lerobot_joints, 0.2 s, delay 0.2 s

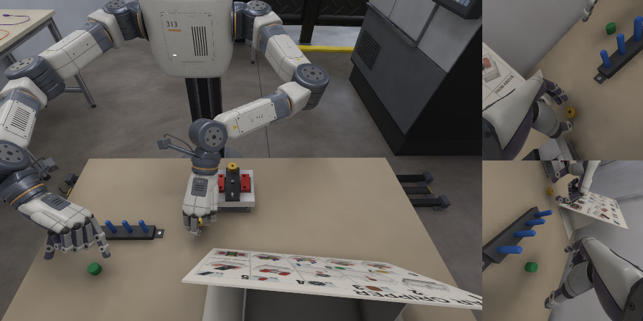R joints 80 30 -76 51 109 -52 -92, 776 -177 96, 57 0 -82, 0 100 0, 70, tips 15 -11 123, 16 105 124, 6 44 77, -10 40 66, -21 39 60. L joints 78 25 -84 83 50 -66 53, 669 56 43, 0 0 -100, -98 18 0, 39, tips 15 -20 124, 23 -73 126, 6 -74 125, -10 -40 66, -21 -39 59. Torso joints 625. Camera 980 152 607, -67 2 -74, 2 100 1
{"right_j1.pos": 80.4, "right_j2.pos": 29.6, "right_j3.pos": -76.2, "right_j4.pos": 51.3, "right_j5.pos": 109.1, "right_j6.pos": -52.1, "right_j7.pos": -92.2, "right_grip.pos": 73, "right_thumb_x.pos": 14.9, "right_thumb_y.pos": -11.2, "right_thumb_z.pos": 123.3, "right_index_x.pos": 15.8, "right_index_y.pos": 104.7, "right_index_z.pos": 123.8, "right_middle_x.pos": 6.1, "right_middle_y.pos": 43.9, "right_middle_z.pos": 76.7, "right_ring_x.pos": -9.9, "right_ring_y.pos": 39.8, "right_ring_z.pos": 66.1, "right_little_x.pos": -21.4, "right_little_y.pos": 39.0, "right_little_z.pos": 59.8, "left_j1.pos": 78.2, "left_j2.pos": 24.7, "left_j3.pos": -83.9, "left_j4.pos": 82.8, "left_j5.pos": 50.4, "left_j6.pos": -65.7, "left_j7.pos": 53.5, "left_grip.pos": 40, "left_thumb_x.pos": 14.7, "left_thumb_y.pos": -20.0, "left_thumb_z.pos": 124.1, "left_index_x.pos": 23.5, "left_index_y.pos": -73.5, "left_index_z.pos": 125.7, "left_middle_x.pos": 6.3, "left_middle_y.pos": -73.6, "left_middle_z.pos": 125.3, "left_ring_x.pos": -9.8, "left_ring_y.pos": -40.1, "left_ring_z.pos": 65.8, "left_little_x.pos": -21.4, "left_little_y.pos": -39.3, "left_little_z.pos": 59.3, "t1.pos": 625.2}

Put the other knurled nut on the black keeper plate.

{"right_j1.pos": 80.4, "right_j2.pos": 29.5, "right_j3.pos": -76.2, "right_j4.pos": 51.2, "right_j5.pos": 109.0, "right_j6.pos": -52.1, "right_j7.pos": -92.2, "right_grip.pos": 75, "right_thumb_x.pos": 14.7, "right_thumb_y.pos": -12.2, "right_thumb_z.pos": 123.2, "right_index_x.pos": 15.0, "right_index_y.pos": 105.4, "right_index_z.pos": 123.4, "right_middle_x.pos": 6.1, "right_middle_y.pos": 43.5, "right_middle_z.pos": 74.9, "right_ring_x.pos": -10.0, "right_ring_y.pos": 39.8, "right_ring_z.pos": 66.3, "right_little_x.pos": -21.2, "right_little_y.pos": 39.0, "right_little_z.pos": 59.8, "left_j1.pos": 77.9, "left_j2.pos": 24.7, "left_j3.pos": -84.0, "left_j4.pos": 82.8, "left_j5.pos": 50.0, "left_j6.pos": -65.5, "left_j7.pos": 53.8, "left_grip.pos": 32, "left_thumb_x.pos": 14.7, "left_thumb_y.pos": -25.0, "left_thumb_z.pos": 124.1, "left_index_x.pos": 23.5, "left_index_y.pos": -67.5, "left_index_z.pos": 125.7, "left_middle_x.pos": 6.3, "left_middle_y.pos": -68.5, "left_middle_z.pos": 125.3, "left_ring_x.pos": -9.8, "left_ring_y.pos": -40.2, "left_ring_z.pos": 66.6, "left_little_x.pos": -21.3, "left_little_y.pos": -39.3, "left_little_z.pos": 59.3, "t1.pos": 625.2}
